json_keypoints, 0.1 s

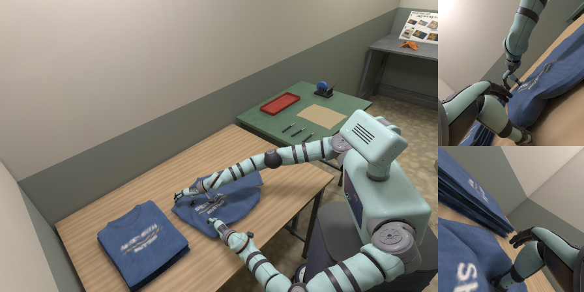R 812 -165 35, 44 4 -90, 89 9 44, 68, tips 12 -1 104, 18 80 105, 3 80 106. L 645 -12 38, 39 -39 -83, -59 59 -55, 69, tips 12 1 105, 18 -80 105, 3 -79 106. Base. Camera 519 679 1027, 9 -79 -61, -100 -6 -7
{"right": {"points": [759.8, -169.0, 142.6, 773.1, -168.6, 15.5, 851.8, -160.8, 54.2], "thumb": [12.2, -0.8, 104.2], "index": [17.7, 79.7, 105.2], "middle": [3.4, 79.9, 105.6]}, "left": {"points": [598.4, 34.6, 138.5, 619.3, 14.4, 14.0, 671.5, -38.1, 62.8], "thumb": [12.5, 1.5, 104.6], "index": [17.8, -80.1, 105.3], "middle": [3.4, -79.5, 105.6]}, "base": [0.0, 0.0, 0.000]}

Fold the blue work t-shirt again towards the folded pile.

{"right": {"points": [759.7, -170.1, 134.4, 767.8, -170.3, 4.6, 857.6, -161.5, 49.1], "thumb": [14.2, -15.3, 100.4], "index": [17.3, 80.3, 105.5], "middle": [3.1, 80.4, 105.6]}, "left": {"points": [599.1, 34.2, 138.3, 620.0, 14.0, 13.8, 672.1, -38.5, 62.5], "thumb": [12.2, 1.4, 104.6], "index": [17.9, -80.0, 105.3], "middle": [3.2, -79.6, 105.8]}}
